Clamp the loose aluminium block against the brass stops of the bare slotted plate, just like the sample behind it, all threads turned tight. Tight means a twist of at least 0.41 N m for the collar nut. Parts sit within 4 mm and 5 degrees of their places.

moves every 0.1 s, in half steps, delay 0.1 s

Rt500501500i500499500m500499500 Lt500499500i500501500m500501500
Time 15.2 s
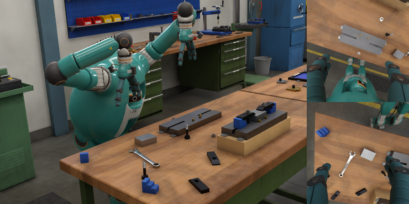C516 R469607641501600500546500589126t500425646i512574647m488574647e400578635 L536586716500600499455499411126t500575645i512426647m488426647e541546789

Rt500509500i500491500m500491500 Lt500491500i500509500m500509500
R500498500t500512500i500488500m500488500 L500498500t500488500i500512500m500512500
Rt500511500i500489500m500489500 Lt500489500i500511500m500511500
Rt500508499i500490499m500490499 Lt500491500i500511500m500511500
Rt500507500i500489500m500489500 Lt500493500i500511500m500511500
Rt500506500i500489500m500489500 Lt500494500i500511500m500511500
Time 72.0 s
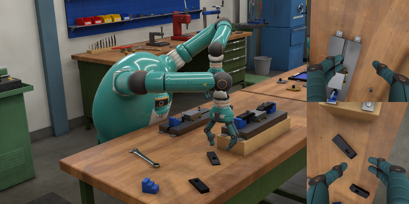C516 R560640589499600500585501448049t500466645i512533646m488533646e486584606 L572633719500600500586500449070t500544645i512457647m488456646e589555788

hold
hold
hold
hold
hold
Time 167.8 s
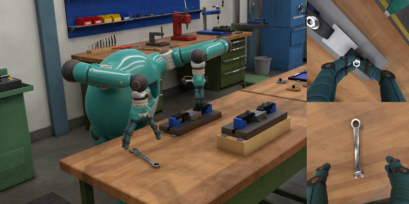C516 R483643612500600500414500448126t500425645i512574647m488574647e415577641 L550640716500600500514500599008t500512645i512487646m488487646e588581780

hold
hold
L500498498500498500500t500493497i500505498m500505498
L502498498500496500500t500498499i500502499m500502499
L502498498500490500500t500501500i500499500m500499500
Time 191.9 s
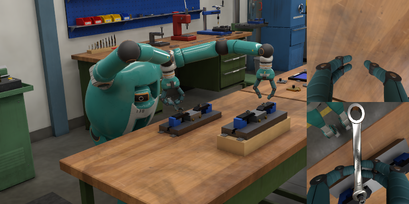C516 R514641719512599507591486539012t500485629i512514631m488514631e467564653 L637643745500600500406500535028t500523645i512478646m488478647e592586805

R444500452500424502500e427528455
R452500445500424502500e425530459
R459500437500424502500e425530465
R471500432500424502500e432526473
R481500431500424500500e442524480
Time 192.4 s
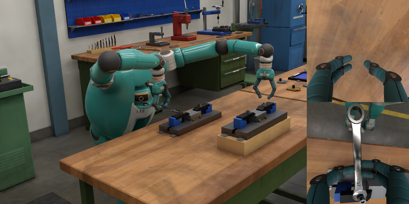C516 R501641705505599513545487588012t500485629i512514631m488514631e447572643 L637643745500600500406500535028t500523645i512478646m488478647e592586805

R489500429500424500500e453522485
R497498432500430500500
R502500448500446502500
R506500468498464500500
R505500486498482500500
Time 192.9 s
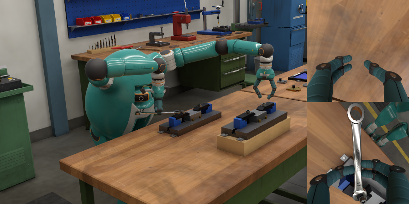C516 R500641688496599513486486598012t500485629i512514631m488514631e439577640 L637643745500600500406500535028t500523645i512478646m488478647e592586805

hold
hold
hold
hold
R502500502
R504500504500502498500
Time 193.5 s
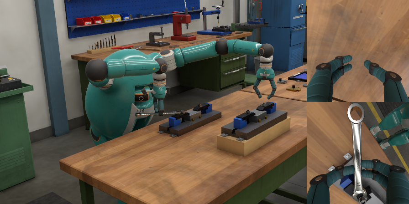C516 R500642688496599513484487598012t500485629i512514631m488514631e440577640 L637643745500600500406500535028t500523645i512478646m488478647e592586805

R506500506500502496500
R507502508502502496500
R509502507502504498500t500512492m500491495
R511500507
R512500505
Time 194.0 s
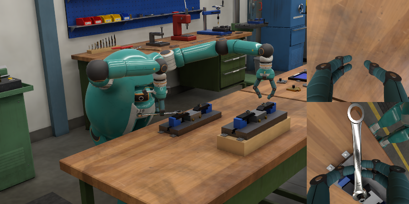C516 R502642689498599513486487598012t500485629i512514631m488514631e441577640 L637643745500600500406500535028t500523645i512478646m488478647e592586805

R516500505500500498500
R519498507
R517498507
R512498505
R506500502
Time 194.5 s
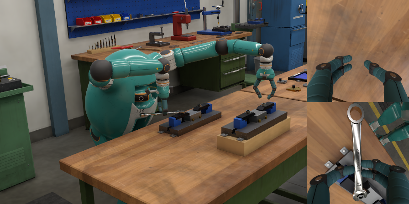C516 R506642691499599513486487598012t500485629i512514631m488514631e445578640 L637643745500600500406500535028t500523645i512478646m488478647e592586805

hold
hold
R501500510500510500500
R499500520500526500500
R501498536500546500500e513480509
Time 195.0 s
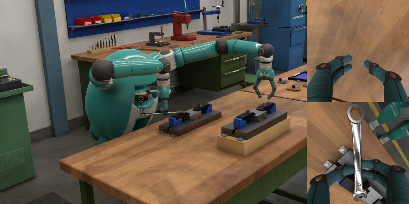C516 R506642693500599513495487599012t500485629i512514631m488514631e446577641 L637643745500600500406500535028t500523645i512478646m488478647e592586805

R505498548500562500500
R514498555498572498500
R522498555498576498500
R530498552500578500500
R537498548502576500500e556472530
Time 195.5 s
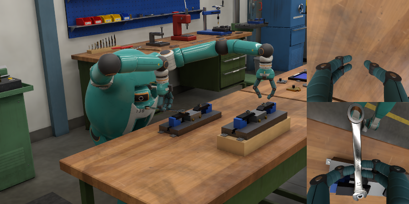C516 R509642706508599510556487582012t500485629i512514631m488514631e456572645 L637643745500600500406500535028t500523645i512478646m488478647e592586805

R543498541500576498500e559470536
R549498537498576498500e559472536
R552498528500574498500e557478540
R554498520500570498500e551480539
R543498513500554498500e538486531
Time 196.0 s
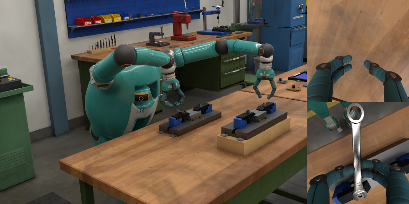C516 R521642715513599502596487524012t500485629i512514630m488513631e470565655 L637643745500600500406500535028t500523645i512478646m488478647e592586805

R530498506500534498500i500490495
R520500503500518498500
hold
hold
hold
R500498498500490500500
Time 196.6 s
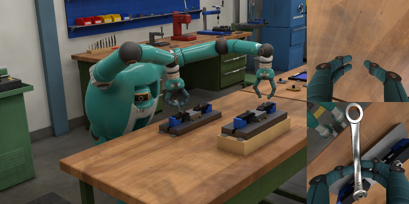C516 R523642716513599501598487513012t500485629i512513630m488513631e473564658 L637643745500600500406500535028t500523645i512478646m488478647e592586805

R494498498500482500500
R492498505500486500500
R493498511
R491498519
R490500523
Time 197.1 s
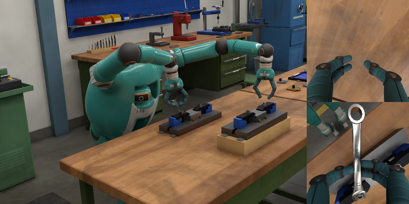C516 R521642718513599502597486520012t500485629i512514631m488513631e473564657 L637643745500600500406500535028t500523645i512478646m488478647e592586805

R491500521
R493498515
R497496508
R498492502
R500486500
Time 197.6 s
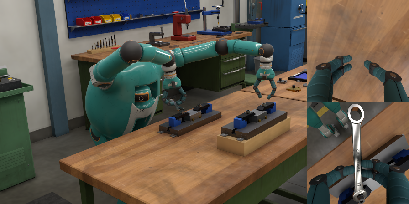C516 R520642721513599502597487521011t500486628i512514631m488514631e474563659 L637643745500600500406500535028t500523645i512478646m488478647e592586805

R500480500500498500500
R500482502500496500500
R502486504500492500500
R509492513500478500500e509498507
R514498523500460500500e519506511
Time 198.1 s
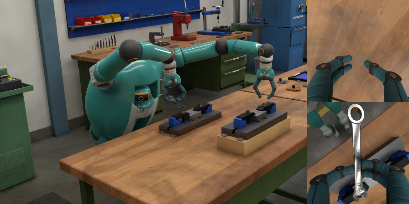C516 R520638722513599503596486526011t500486628i512514631m488514631e474562659 L637643745500600500406500535028t500523645i512478646m488478647e592586805

R518500531500446500500e527514512
R520500533500440500500
R520500533500442500500
R518500529500446500500t500511493i500489492m500490494
R514504521500462500500
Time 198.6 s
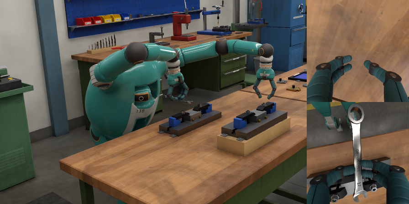C516 R525638730510599509572487568011t500486628i512514631m488514631e482567662 L637643745500600500406500535028t500523645i512478646m488478647e592586805

R507508514500478500500
R502512506
R500514500
R500512498
R500508500
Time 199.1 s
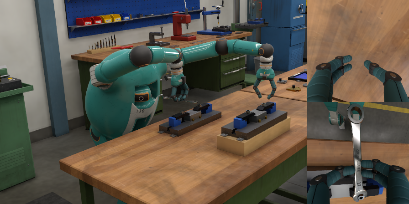C516 R526641733509599510561487578011t500486628i512514631m488514631e484570663 L637643745500600500406500535028t500523645i512478646m488478647e592586805

hold
hold
R500500500
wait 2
R498500498506500496500
R496500498509500491500e478504477
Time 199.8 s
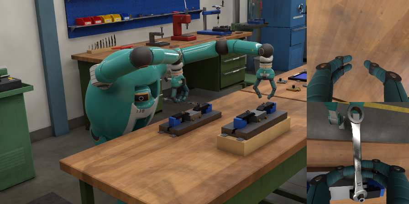C516 R526641733510599511561485578011t500486628i512514631m488514631e483570662 L637643745500600500406500535028t500523645i512478646m488478647e592586805

R496500496511502491500
R498500496511502491500
hold
R500500500
hold
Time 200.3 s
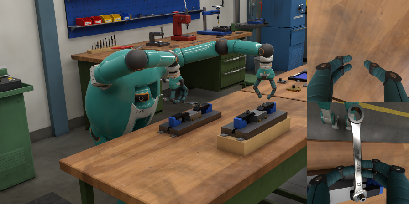C516 R526642732516597518560476576011t500486628i512514631m488514631e479572658 L637643745500600500406500535028t500523645i512478646m488478647e592586805

hold
R502500500502500500500
R502502498t500510494
R506502496504500498500
R508500495
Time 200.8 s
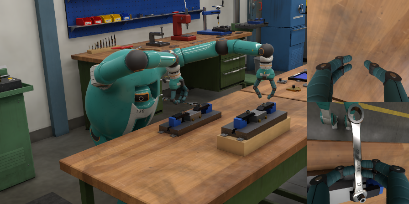C516 R527642732517596521560473575011t500486628i512514631m488514631e479573657 L637643745500600500406500535028t500523645i512478646m488478647e592586805

R510500495502500500500
R512500495
R514500495
R514500493
R510500495
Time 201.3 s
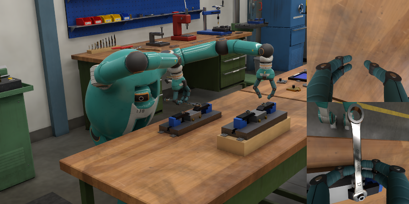C516 R530642731517596521560473575011t500486628i512514631m488514631e479574657 L637643745500600500406500535028t500523645i512478646m488478647e592586805

R506500498
hold
hold
hold
R506498506500510500500
R513498513500524500500e513482519
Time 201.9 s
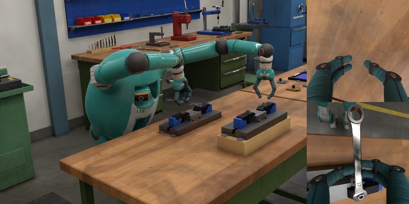C516 R531642731517596521562473574011t500486628i512514631m488514631e480574657 L637643745500600500406500535028t500523645i512478646m488478647e592586805

R524500522500544498500e524472534
R534498530500560498500e533468546
R542498529500568500500
R548498525500570500500
R551498518500572498500
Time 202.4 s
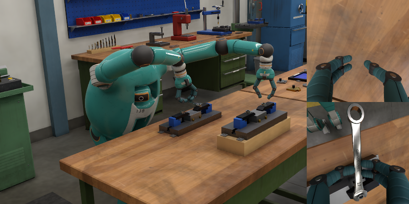C516 R540642737525596509591474533011t500486628i512514631m488514631e489568670 L637643745500600500406500535028t500523645i512478646m488478647e592586805

R553498512500574498500
R554498502500572498500e532484560
R556498496500572498500e530488560
R553498490500572500500e528496554
R551500482500570500500t500510495i500488492m500490493e526502550
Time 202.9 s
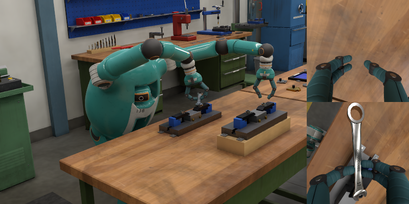C516 R554642738526596493593473475011t500486628i512514631m488514631e498565685 L637643745500600500406500535028t500523645i512478646m488478647e592586805

R550498474500572498500e521500547
R546498469498572498500
R542498463498570498500
R537500457500570498500
R531498452500570498500
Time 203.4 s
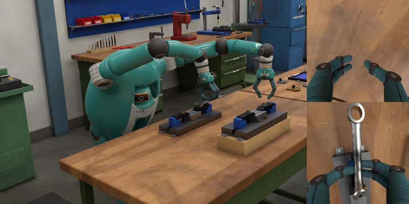C516 R567642729515596478552473419011t500486628i512514631m488514631e503568695 L637643745500600500406500535028t500523645i512478646m488478647e592586805

R523498450498570498500e514516521
R516500447498570500500e511516519
R510500445500570500500e511518511
R502500444500570500500e506516502
R496498444500570498500e506516494
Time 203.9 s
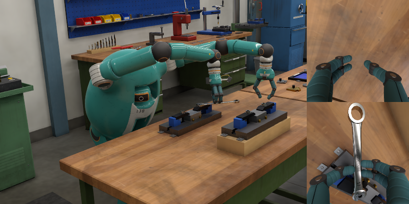C516 R571642717499596473497473404011t500485628i512514631m488514631e506573699 L637643745500600500406500535028t500523645i512478646m488478647e592586805

R490498447498568498500e503514490
R484500449498564500500e499510486
R485498461500548500500e497500486
R488500475500530500500
R495498488500514500500
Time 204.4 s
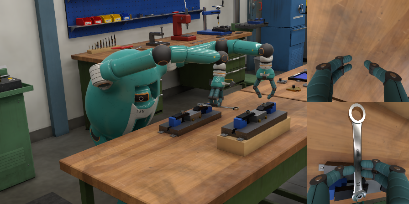C516 R567642704485596478445473421011t500485629i512514631m488514630e506574695 L637643745500600500406500535028t500523645i512478646m488478647e592586805

R498500494500504500500
R500500498
hold
hold
R502498500500494500500
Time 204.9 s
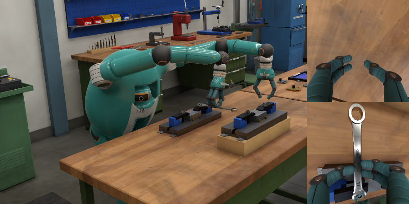C516 R567642704484596478442473423011t500485629i512514631m488514630e506575695 L637643745500600500406500535028t500523645i512478646m488478647e592586805

R504500502500492500500
R510500499
R514500497
R520500493
R524500492
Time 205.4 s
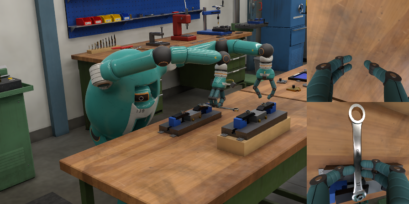C516 R570642703485596478444473421012t500485629i512514631m488514630e507577697 L637643745500600500406500535028t500523645i512478646m488478647e592586805

R522500492
R516498497500496500500
R513498509500488500500
R514498521500476500500
R515500541500456500500
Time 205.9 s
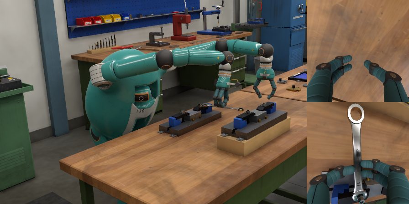C516 R574642704487596477452473416011t500485629i512514631m488514630e509581703 L637643745500600500406500535028t500523645i512478646m488478647e592586805

R518498559500440500500
R513498571500430500500
R505498574500426500500e493468511
R495498571500426500500e490464499
R485498569500428500500e489466493
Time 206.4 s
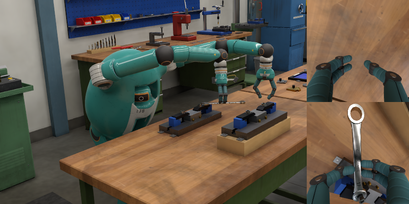C516 R576642723505596473517473405011t500485629i512514631m488514630e508575706 L637643745500600500406500535028t500523645i512478646m488478647e592586805

R475498568500428500500e487466485
R466500565502428500500e486468479
R460496559502428500500e484468475
R450500554500426502500e480472467
R443500546500426502500e479476463
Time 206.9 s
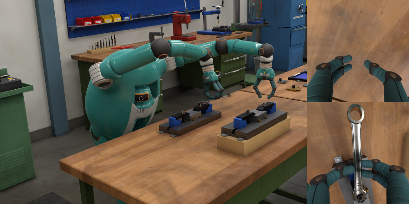C516 R567642738520596480568472432011t500485629i512514631m488514630e504566700 L637643745500600500406500535028t500523645i512478646m488478647e592586805

R440498536502428502500e477480456
R436498529502430502500
R437500520500434502500
R451500511500450500500
R468500504500468500500
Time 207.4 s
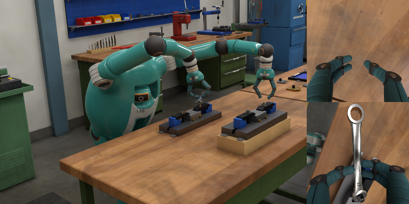C516 R551641745528596496595472486011t500485629i512514631m488514630e498563688 L637643745500600500406500535028t500523645i512478646m488478647e592586805

R484498501500484502500
hold
hold
hold
R500502498500500502500
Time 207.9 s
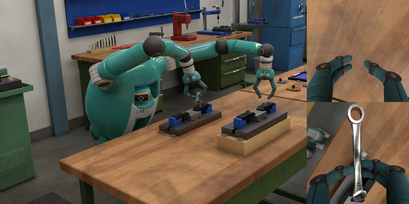C516 R550641745527596497596473490012t500485629i512514631m488514630e497563686 L637643745500600500406500535028t500523645i512478646m488478647e592586805

R500502494500500504500
R499502492500500506500
R499502490501500508500
R501502488500500506500
R503502488
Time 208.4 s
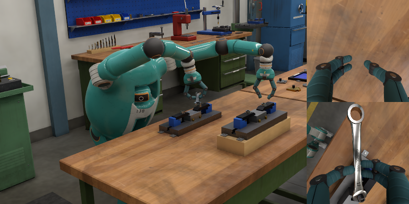C516 R550642743522597497597478490012t500485629i512514631m488514630e497565685 L637643745500600500406500535028t500523645i512478646m488478647e592586805

R501502488
R501500486i500488491m500491495
R503500482
R503500482
R501500490
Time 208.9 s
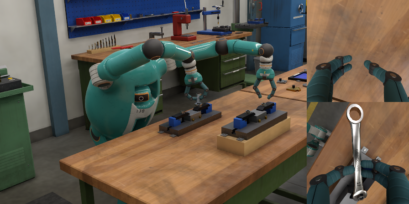C516 R550642739522598497597478490012t500485629i512514630m488514630e496566682 L637643745500600500406500535028t500523645i512478646m488478647e592586805

R500500494
hold
hold
hold
R508498499500512502500e503494510
R520498497500526500500e508492522
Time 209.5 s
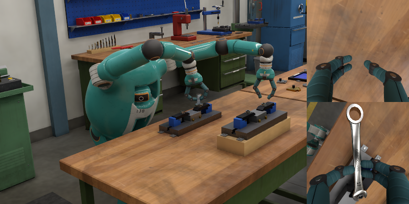C516 R550643739522598497597478489012t500485629i512514630m488514630e496565682 L637643745500600500406500535028t500523645i512478646m488478647e592586805

R533500492500544500500e514496531
R545500485500560500500e519502537
R550498474500570500500e519504537
R548498467500574498500e521508537
R543498459498574498500e518510533
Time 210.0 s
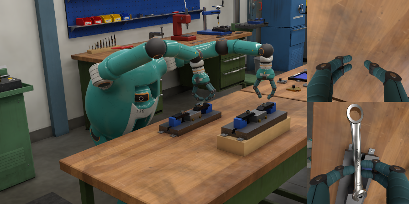C516 R562642734516598487576479438012t500485629i512514630m488514630e501566692 L637643746500600500406500535028t500523645i512478646m488478647e592586805

R539500453498574498500e516514527
R532500448498574498500e514514521
R524498444500574498500e513514515
R518498441500574500500e507514508
R510500441498568500500e506514506
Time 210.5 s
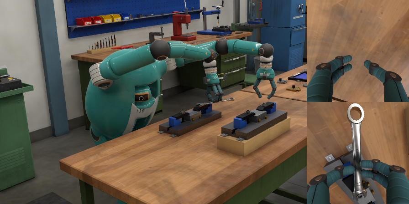C516 R570642723505598480526479406012t500485629i512514630m488514630e505570697 L637643746500600500406500535028t500523645i512478646m488478647e592586805

R503500452498552500500
R500500466498534498500
R499498480498516498500t500512493i500497501m500494498
Rm500496500
R499498490500500500500t500511493i500499503m500496500
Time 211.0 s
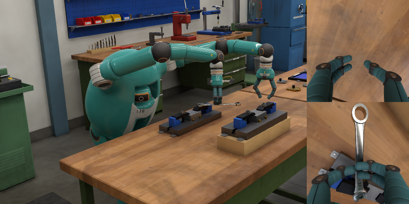C516 R571643716498598479492478403000t500490628i512503625m488504625e505572698 L637643746500600500406500535028t500523645i512478646m488478647e592586805

Rt500511493i500497501m500496500
Rt500512493i500496500
Rm500497500
R500500498500500500500
hold
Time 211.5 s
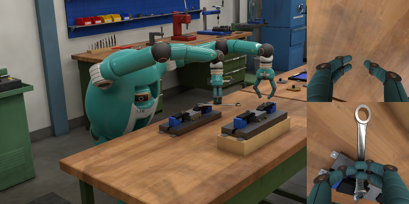C516 R571643716498598479491479403000t500491629i512501626m488501626e505572698 L637643746500600500406500535028t500523645i512478646m488478647e592586805

Rt500513492i500495499m500496499
Rm500495499
Rt500513491
hold
Rt500506494i500502500m500502500
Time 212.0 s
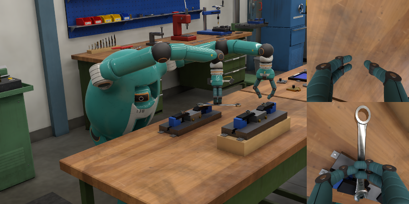C516 R571643716498598479491479403000t500492630i512500628m488501627e505572698 L637643745500600500406500535028t500523645i512478646m488478647e592586805

Rt500493499i500514503m500514503
Rt500484500i500520503m500521503
Rt500482501i500523503m500522503
Rt500485501
Rt500494500i500508501m500507501
Rt500499499i500502500m500502500
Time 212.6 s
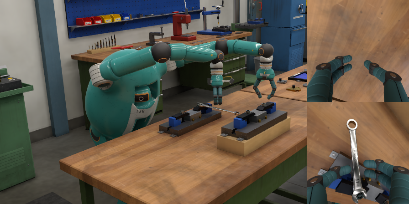C516 R571643715498598479491479403032t500474631i512523631m488523630e505572697 L637643745500600500406500535028t500523645i512478646m488478647e592586805

hold
hold
Rt500501500
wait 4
R500496498506502500500
R500492496512504501500
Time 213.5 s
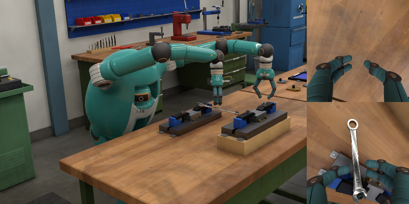C516 R571642715498598480491480402032t500475630i512524631m488524630e505572697 L637643745500600500406500535028t500523645i512478646m488478647e592586805

R500488494518506501500
R499484492524506500500
R499488492522506500500
R502492494514506499500
R500496498506502500500
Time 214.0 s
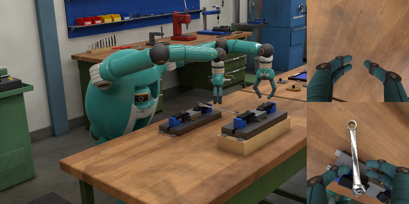C516 R571639714497600498485497401032t500475630i512524631m488524630e503573690 L637643745500600500406500535028t500523645i512478646m488478647e592586805

R500498500
R500500500
hold
hold
R500506502502500506500
R500514502505498510500
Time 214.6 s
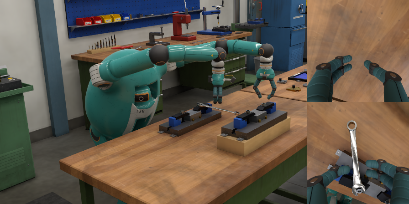C516 R571639714496600499486498401032t500475630i512524631m488524630e504574690 L637643745500600500406500535028t500523645i512478646m488478647e592586805

R500522504505498516500
R500526504505496520500
R500528506506496522500
R500528506506496522500
R500524504505496518500
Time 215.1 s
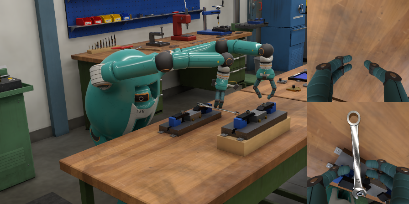C516 R571647716476597504490502401032t500475630i512524631m488524630e510586701 L637643745500600500406500535028t500523645i512478646m488478647e592586805

R498516504505498512500
R498506502
R498502500500500502500
hold
hold
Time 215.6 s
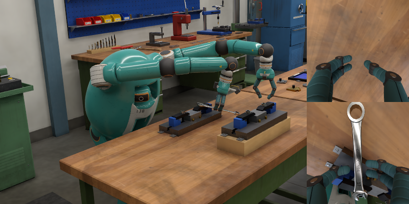C516 R570648716473596505490503401032t500475630i512524631m488524630e512592707 L637643745500600500406500535028t500523645i512478646m488478647e592586805

Rt500504500i500496500m500496500
Rt500505500i500495500m500495500
Ri500495500
Rt500503500i500495500m500495500
Rt500502500i500495500m500495500
Rt500502500i500495500m500495500
